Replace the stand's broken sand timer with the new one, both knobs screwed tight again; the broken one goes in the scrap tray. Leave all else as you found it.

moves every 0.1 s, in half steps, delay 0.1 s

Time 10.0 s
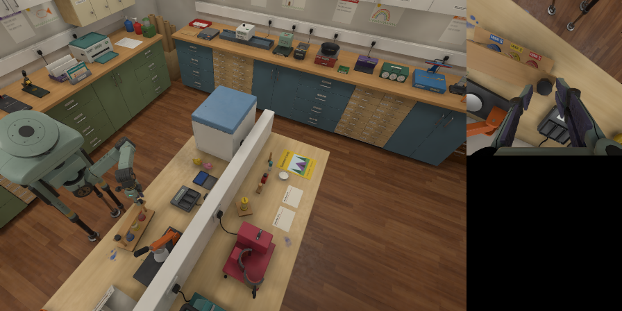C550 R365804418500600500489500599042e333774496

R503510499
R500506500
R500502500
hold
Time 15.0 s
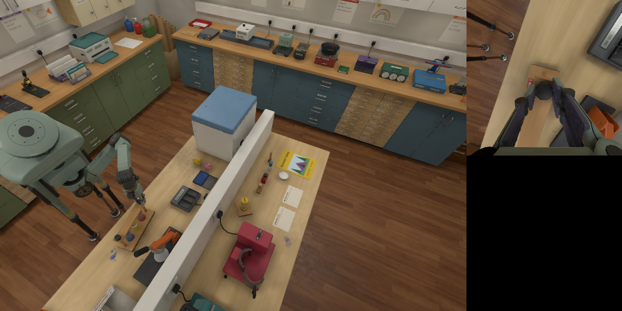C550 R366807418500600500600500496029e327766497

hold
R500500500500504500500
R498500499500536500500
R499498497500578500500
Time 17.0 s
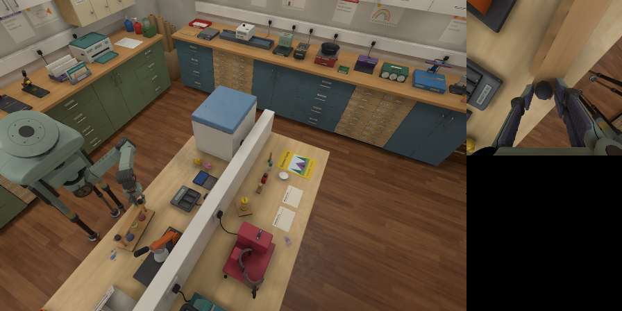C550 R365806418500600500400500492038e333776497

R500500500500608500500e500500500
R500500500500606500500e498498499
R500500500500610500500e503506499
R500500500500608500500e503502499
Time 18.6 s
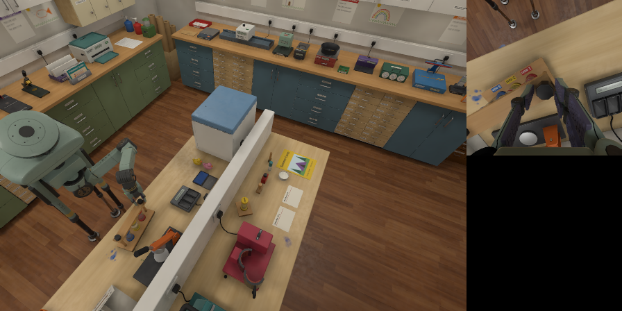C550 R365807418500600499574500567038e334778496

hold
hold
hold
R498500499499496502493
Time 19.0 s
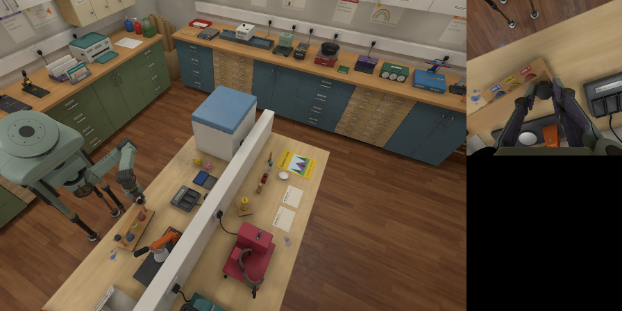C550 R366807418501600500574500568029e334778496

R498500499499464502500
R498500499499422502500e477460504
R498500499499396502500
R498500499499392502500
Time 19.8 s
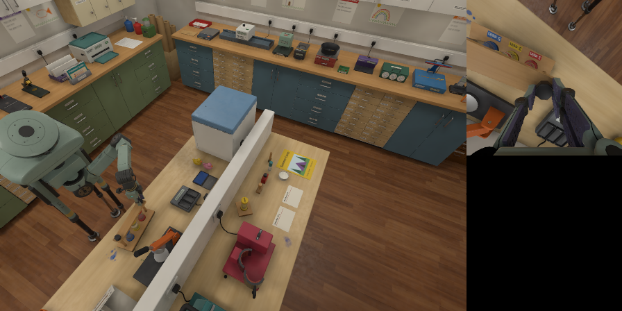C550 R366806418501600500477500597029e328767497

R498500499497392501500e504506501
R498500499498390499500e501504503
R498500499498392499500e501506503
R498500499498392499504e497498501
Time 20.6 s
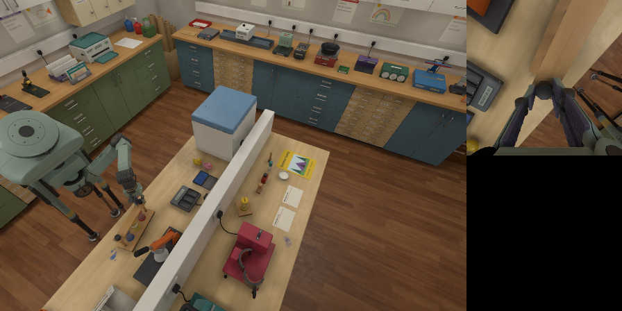C550 R365806418500600500403500475029e328768497

R498500499498392499500e497498501
R498500499500390500500e500500500
R498500499500392500500e504506499
R498498499500392500500e502504501
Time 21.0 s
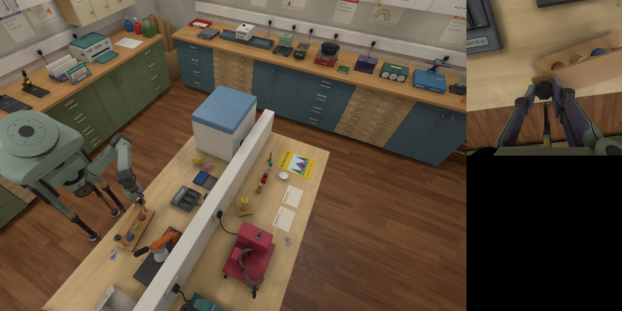C550 R365806418500600500450500414029e328767497

R498498499500390500500e497498501
R498498499498390499500e500500500
R498498499498394499500e496494501
R498498499500392500500e498498499
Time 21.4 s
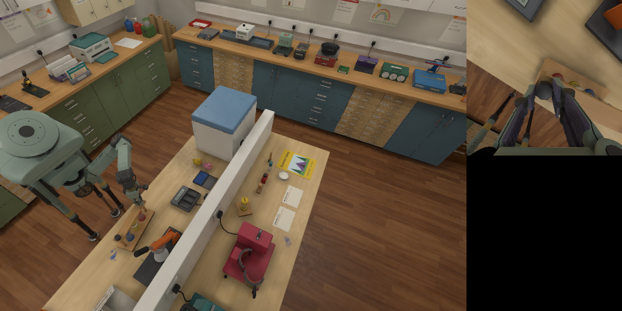C550 R365806418500600500526500403029e328768497

R498498499498392499500e504508501
R498498499498392499500e499502502
R498498499498390499500e499500502
R498498499498394499500e497498501
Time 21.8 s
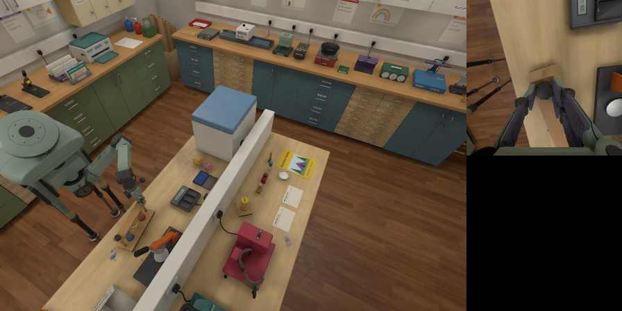C550 R365806418500600500587500451029e328767497

R498498499498428499500
R498498499498468499500e499500502
hold
hold
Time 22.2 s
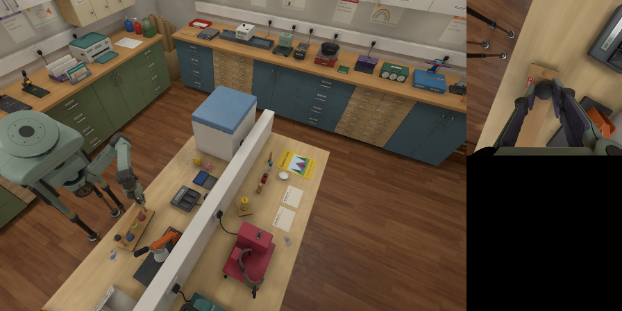C550 R366806418500600500600500501029e327767497

R498498499500502500510
R498498499500502500509
hold
R500500500
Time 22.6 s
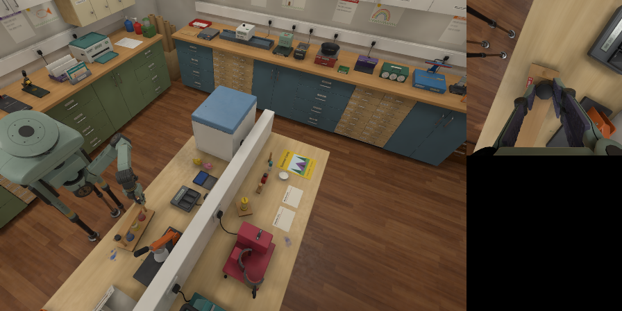C550 R365806417500600500600500501033e328767497

R502502501500502500500
R500500500500536500500
R500500500500578500500
R500500500500602500500
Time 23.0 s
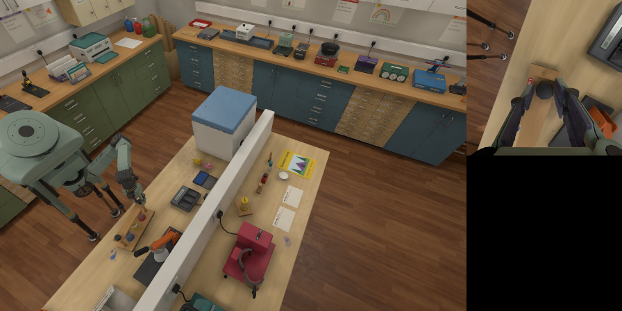C550 R365806418500600500600500492038e328768497

R500500500500606500500
R500500500500608500500e514522497
R500502500500608500500e498498499
R500500500501608498500e498498499
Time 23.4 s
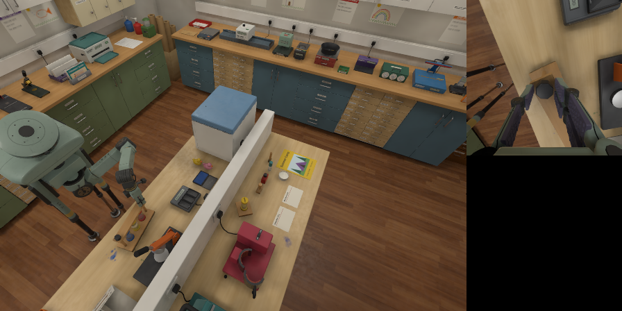C550 R365806418500600499567499425038e333776497

R500500500501608498500e500500500
R500500500500610500500e501498498
R500500500502608501500e501498498
R500500500500610500500e505506498
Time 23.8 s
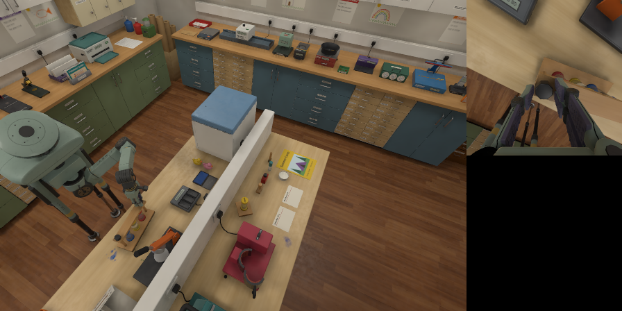C550 R365806418500600500495500400038e333775497

R500500500500608500500e504506499
R500500500500608500500e497498501
R500500500501608498500e500500500
R500500500500606500500e497498501
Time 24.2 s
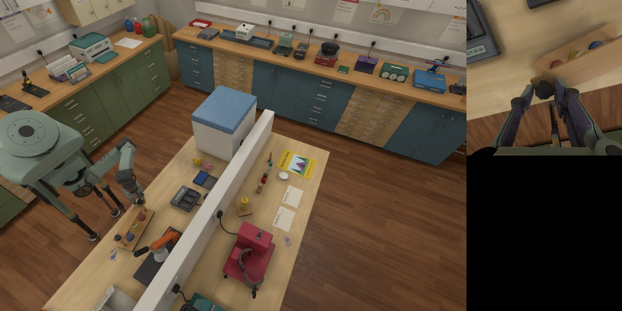C550 R365806418500600500425500434038e333776496

R500500500500608500500e500500500
R500500500500606500500e500500500
R500500500500608500500e497496501
R500500500500608500500e500500500
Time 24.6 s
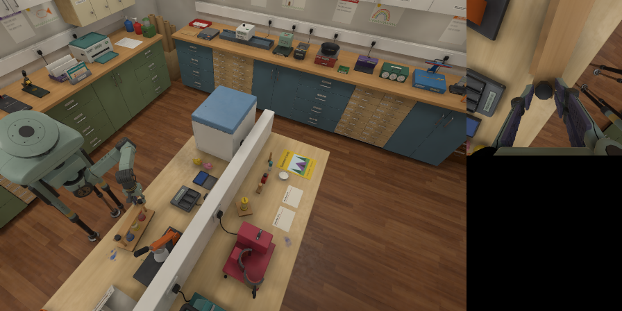C550 R365806418500600500400500506038e333776497

R500500500500606500500e498496499
R500500500500606500500e500500500
R500500500501606498500e500500500
R500500500500610500500e498496499
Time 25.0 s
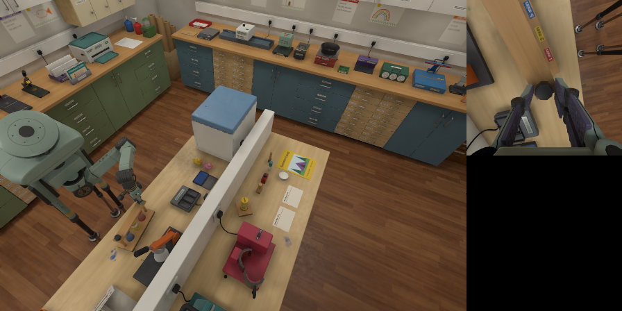C550 R365806418500600500433500574038e333775497

R500500500500610500500e500500500
R500500500500608500500e500500500
R500500500500608500500e500500500
R500500500500610500500e500500500
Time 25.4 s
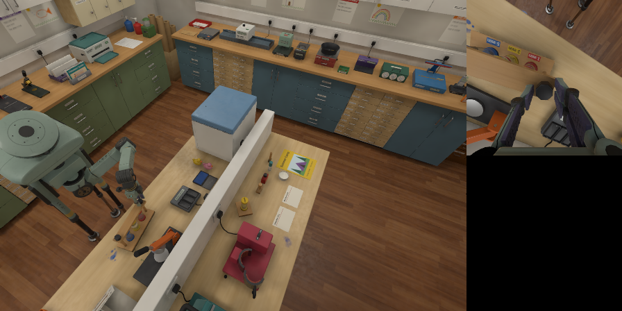C550 R365806418500600500505500600038e333776497

R500500500500606500500
R500500500501572498500
hold
R500500500500506500500
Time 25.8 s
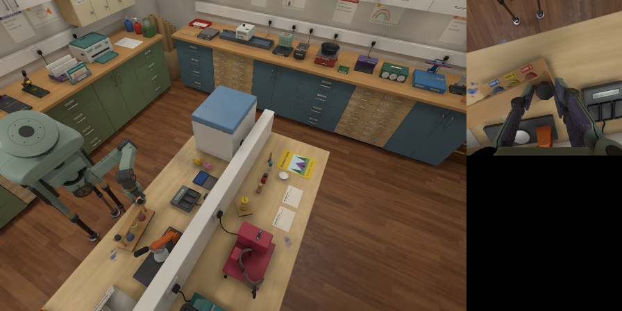C550 R365806418500600499568500573038e335779496

R500500500500500500486
hold
hold
hold
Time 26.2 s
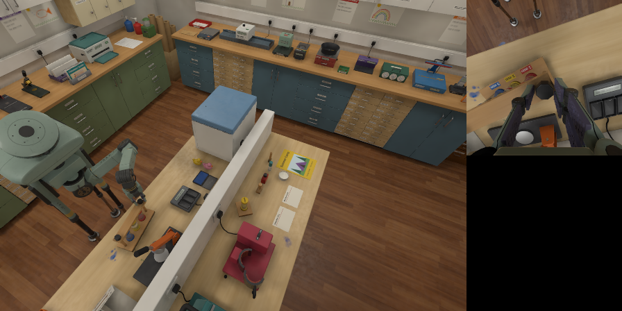C550 R365806418501600499570500571034e335779496

R498500499
hold
R498500499500498500493
R498500499500466500500e489478502
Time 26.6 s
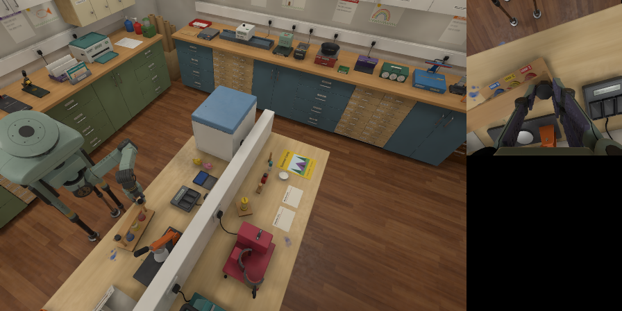C550 R366806418501600500570500572029e335779496

R498500499499424502500
R498500499499398502500
R498500499499392502500e468450501
R498500499499392502500e472458501
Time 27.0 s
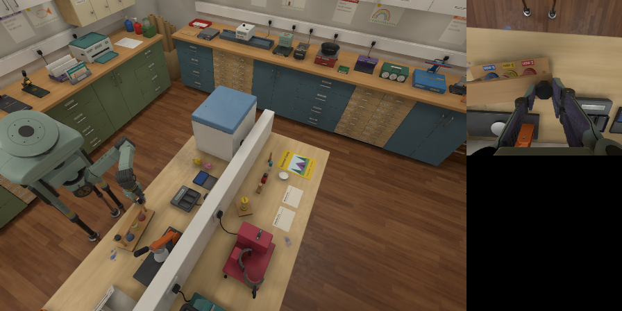C550 R366806418501600500532500595029e331773497

R498500499499392502500e485478501
R498500499499392502500e497498501
R498500499497390501500e502506501
R498500499497392501500e502504501
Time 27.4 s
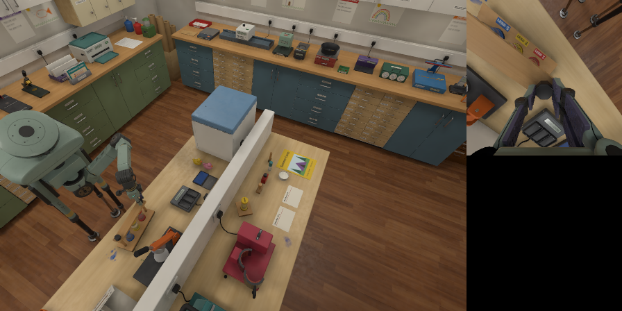C550 R366806418501600500455500589029e328767497

R498500499498390499500e504506501
R498500499498394499500e497498501
R498500499498392499500e499500502
R498500499498390499500e504508501
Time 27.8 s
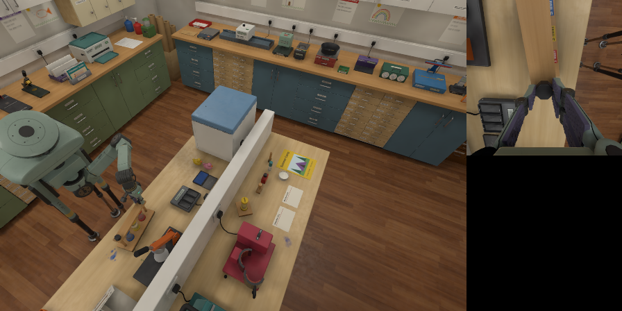C550 R365806418500600500405500532029e328767497

R498500499498392499500e499502502
R498500499498392499500e499502502
R498500499498392499500e499500502
R498500499498390499500e497498501
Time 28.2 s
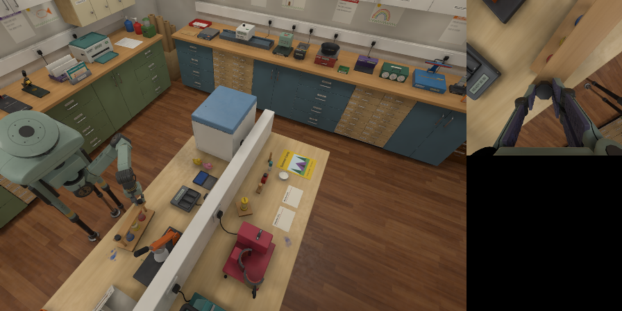C550 R365806418500600500410500456029e328767497

R498500499498392499500e499502502
R498500499498390499500e502506501
R498500499500390500500e500502500
R498500499500390500500e502504501
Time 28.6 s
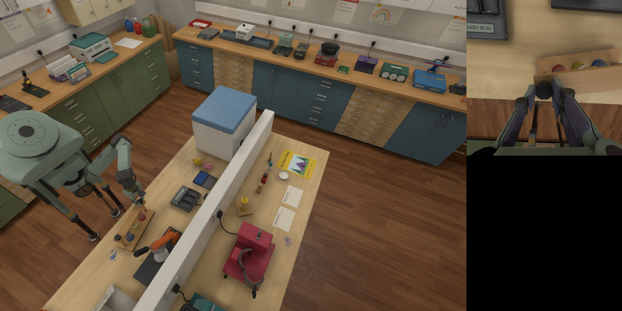C550 R365806418500600500467500405029e328768497

R498500499498392499500e497496501
R498500499500392500500e499500502
R498500499500392500500e498498499
R498498499498390499500e499500502
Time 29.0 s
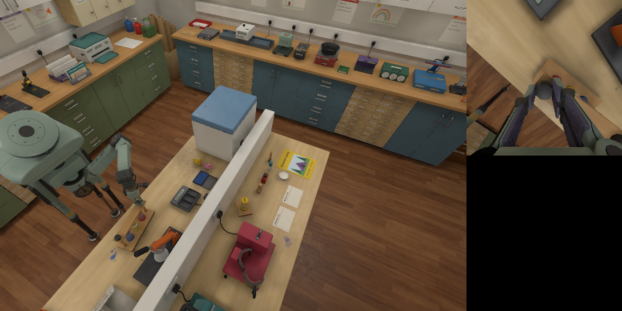C550 R365806418500600500544500410029e328767497

R498498499498390499500e504506501
R498498499498392499500e502504501
R498498499498394499500e497500501
R498500499498428499500
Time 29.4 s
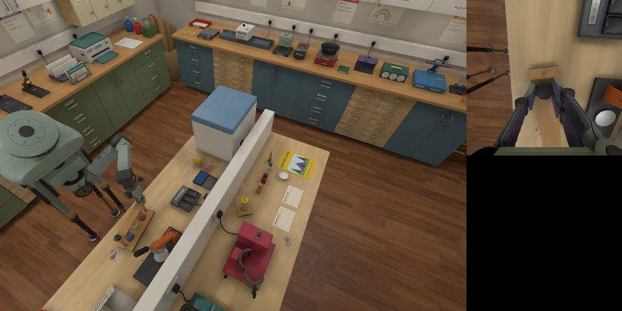C550 R365806418500600500595500468029e328768497

R498500499498470499500
hold
hold
R500500500500500500500
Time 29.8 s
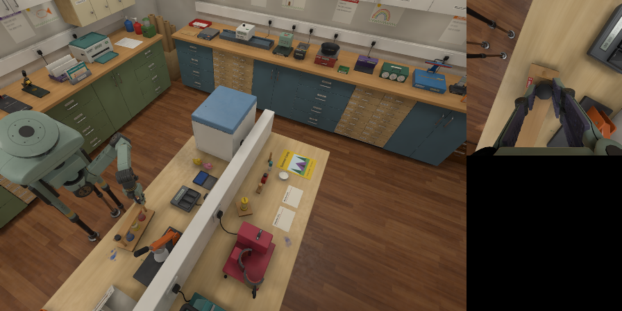C550 R366806418500600500600500500029e327767497

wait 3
R500500500500500500510
R500500500500500500509
hold
hold
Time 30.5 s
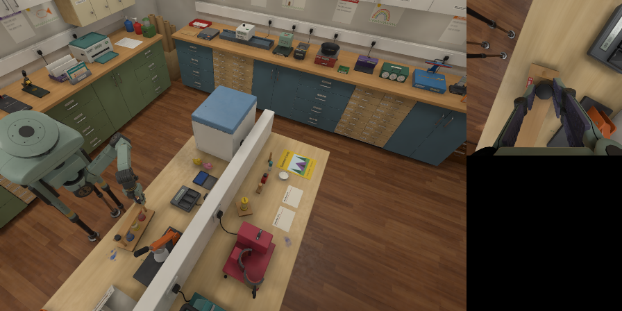C550 R365806418500600500600500500034e327767497

R500500500500510500500
R498500499500548500500
R498500499500586500500
R500500500500606500500
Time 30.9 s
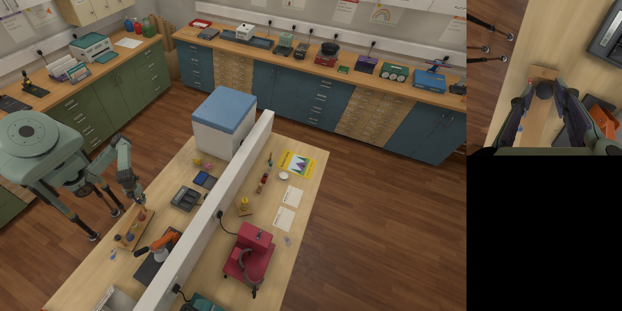C550 R365806418500600500599500487038e328768497

R500500500500606500500
R500500500500606500500e514522497
R500500500500606500500e500498500
R500500500501608498500e500498500
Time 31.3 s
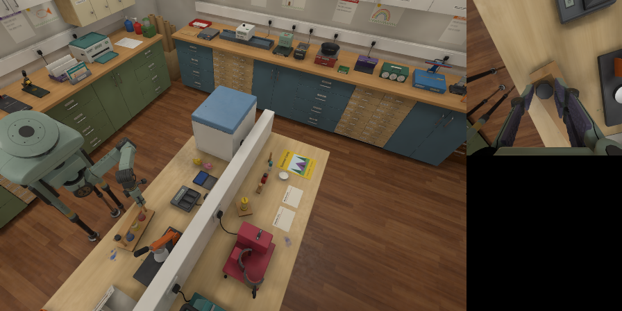C550 R365806418500600499562500421038e333776496

R500500500501608498500e498496499
R500500500500606500500e501500498
R500500500500608500500e501500498
R500500500500610500500e498496499
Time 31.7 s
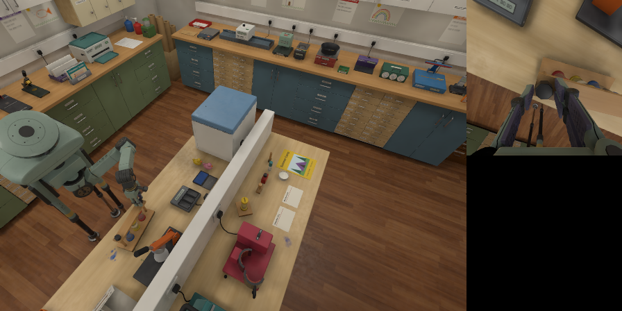C550 R365806418500600500488500401038e333776497

R500500500500610500500e501500498
R500500500500608500500e498496499
R500500500500606500500e500500500
R500500500501606498500e500500500
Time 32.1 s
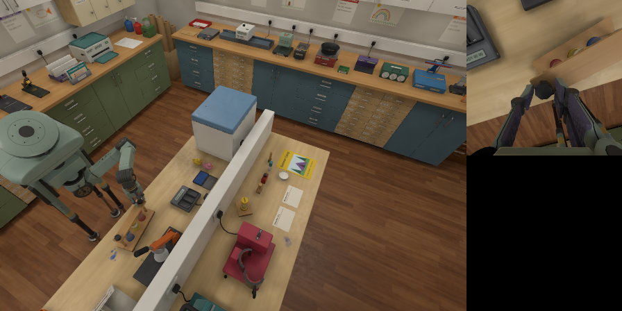C550 R365806418500600500421500439038e333775496

R500500500501610498500e498496499
R500500500500608500500e502504501
R500500500500608500500e500498500
R500500500500606500500e500500500
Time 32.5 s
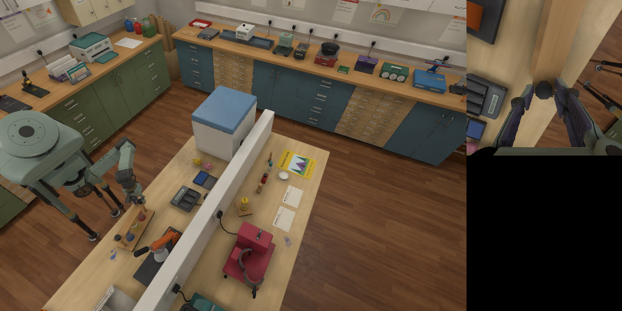C550 R365806418500600500401500513038e333776496

R500500500500608500500e501500498
R500500500500610500500e498496499
R500500500500606500500e503502499
R498500499500606500500e503502499
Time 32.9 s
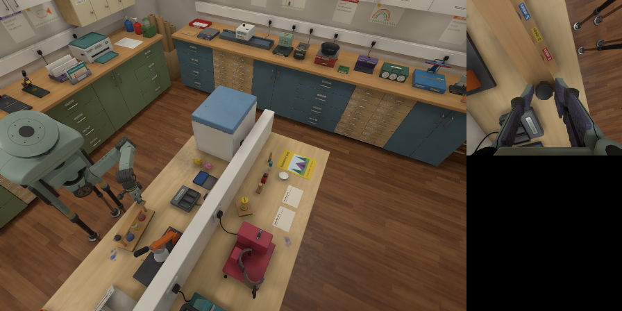C550 R365806418500600500439500579038e333775496

R500502500500608500500e505508498
R500500500501608498500e498498499
R500500500501610498500e501500498
R500498500501608498500e500498500
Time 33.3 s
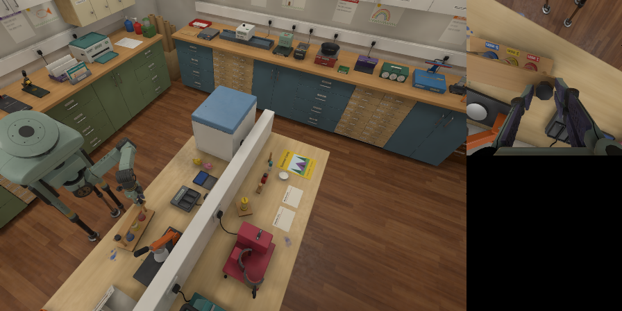C550 R365806418500600499512501599038e333776496

R500500500500596500500
R500500500500560500500
R500502500500524500500
R500500500
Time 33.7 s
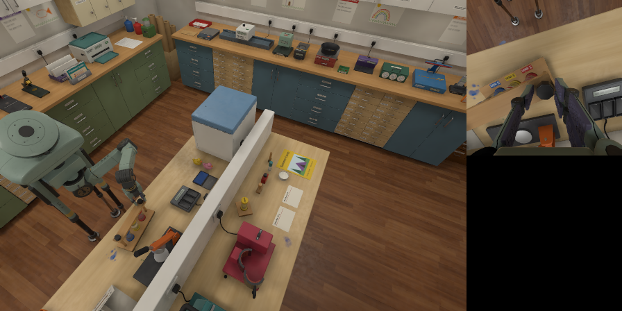C550 R365806417500600499570500572038e335779496

R500500500502500501486
hold
R500500500500498500500
hold
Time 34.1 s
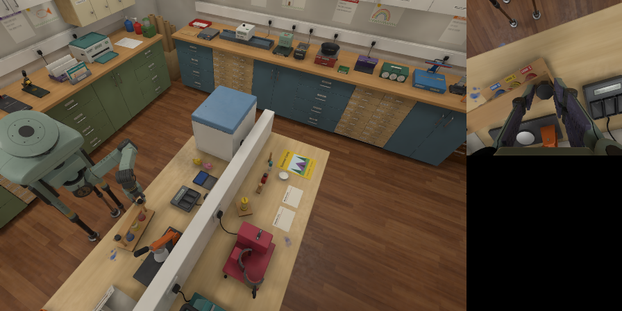C550 R365806418500600500571500570032e335779496

hold
hold
R498500499500490500493e493490502
R498500499500452500500e483474505
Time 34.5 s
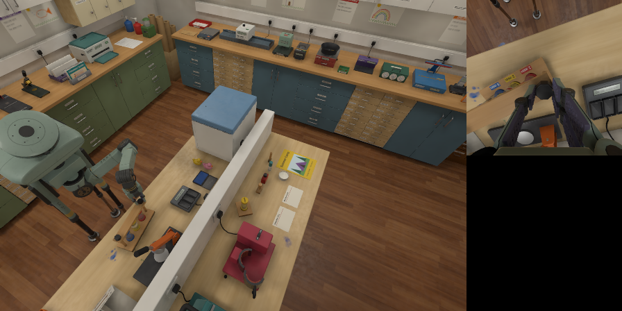C550 R365806418500600500570500571029e335779496

R498500499500414500500
R498498499500396500500
R498498499498392499500
R498498499498392499500e480472501
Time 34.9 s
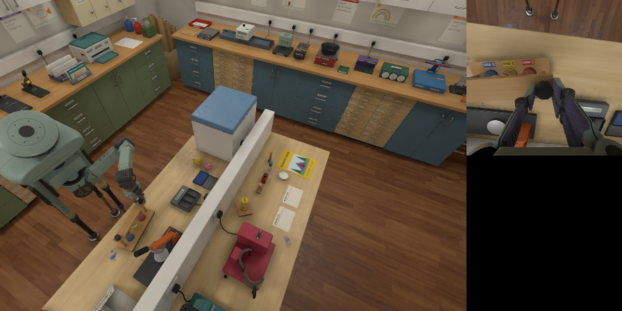C550 R365806418500600500526500596029e331772497

R498498499500392500500e489486500
R498498499497392501500e493492502
R498498499497392501500e499500502
R498498499500392500500e502502501
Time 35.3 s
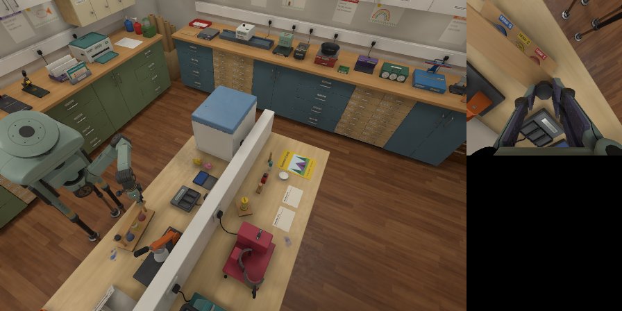C550 R365806418500600500450500587029e328767497

R498498499498390499500e502504501
R498498499498392499500e501506503
R498498499498390499500e497498501
R498498499498394499500e497498501
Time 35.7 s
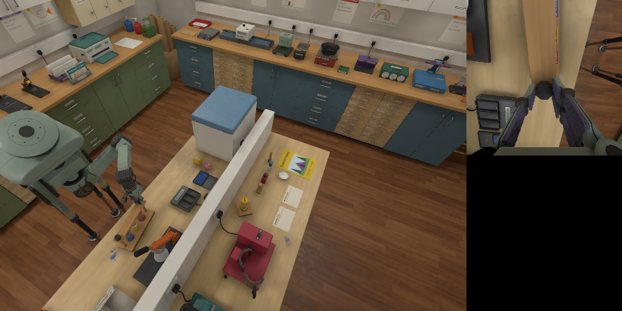C550 R365806418500600500403500525029e328768497

R498498499498390499500e497496501
R498498499498390499500e497498501
R498498499498390499500e501506503
R498498499498390499500e501506503
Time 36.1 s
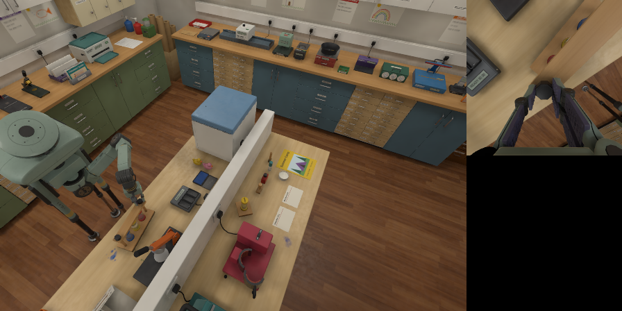C550 R365806418500600500413500451029e328767497

R498498499498392499500e497498501
R498498499500390500500e499500502
R498498499500392500500e502502501
R498498499500392500500e499502502
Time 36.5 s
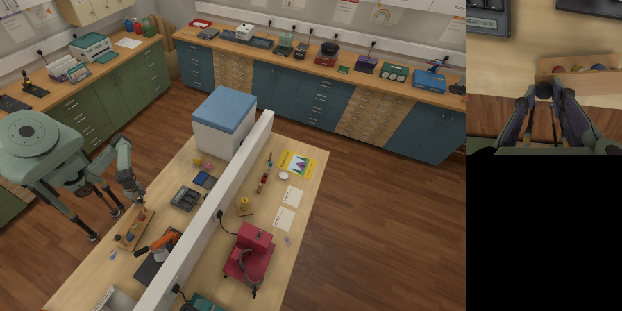C550 R366806418500600500474500403029e328767497

R498498499498390499500e499502502
R498498499498392499500e496496501
R498498499500390500500e500500500
R498498499498392499500e497498501
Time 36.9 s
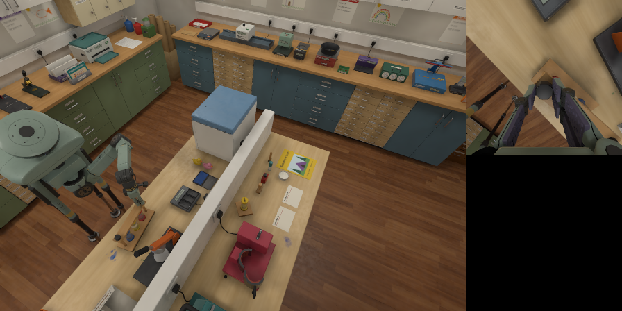C550 R366806418500600500551500414029e328767497

R498498499498392499500e497498501
R498498499498390499500e504506501
R498498499498402499500
R498498499498438499500e493490502
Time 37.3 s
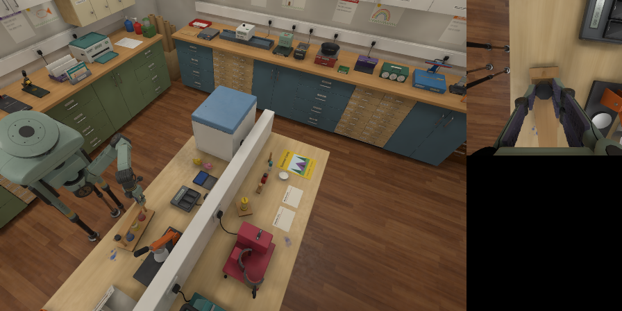C550 R366806418500600500597500474029e328768497

R498498499500478500500
hold
hold
R498498499500500500510
